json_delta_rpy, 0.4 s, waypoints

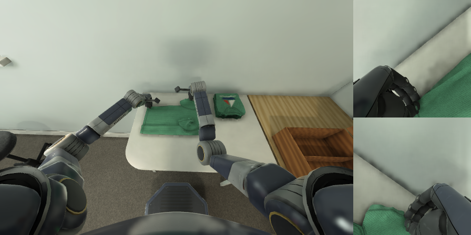R 686 -95 840, 7 0 -100, 100 -5 7, 0, tips 16 44 122, 21 57 125, 4 54 123, -13 52 122, -28 54 110. L 625 179 827, 7 0 -100, -100 5 -7, 0, tips 16 -43 122, 21 -57 125, 4 -56 124, -12 -53 122, -28 -54 109. Base. Head 0 54. Camera 108 1 1420, 58 0 -81, 0 -100 0

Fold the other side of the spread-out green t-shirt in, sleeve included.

{"right": {"position": {"x": -19.2, "y": 0.0, "z": 31.1}, "rotation": {"roll": 0.0, "pitch": -1.2, "yaw": 0.0}, "grip": 0.01, "thumb": {"thumb_x": 1.0, "thumb_y": 9.4, "thumb_z": -3.8}, "index": {"index_x": -0.1, "index_y": -8.2, "index_z": -3.1}, "middle": {"middle_x": 0.1, "middle_y": -0.1, "middle_z": 0.0}, "ring": {"ring_x": 0.0, "ring_y": 0.7, "ring_z": 0.0}, "little": {"little_x": 0.1, "little_y": 0.0, "little_z": 0.0}}, "left": {"position": {"x": -5.2, "y": 1.2, "z": 10.4}, "rotation": {"roll": 0.0, "pitch": -0.9, "yaw": 0.0}, "thumb": {"thumb_x": 0.6, "thumb_y": -9.7, "thumb_z": -4.0}, "index": {"index_x": -0.8, "index_y": 8.6, "index_z": -3.1}, "middle": {"middle_x": 0.1, "middle_y": 1.2, "middle_z": -0.6}, "ring": {"ring_x": 0.0, "ring_y": 0.1, "ring_z": 0.0}, "little": {"little_x": 0.1, "little_y": 0.0, "little_z": 0.0}}, "head": {"pan": -0.1, "tilt": 0.0}}
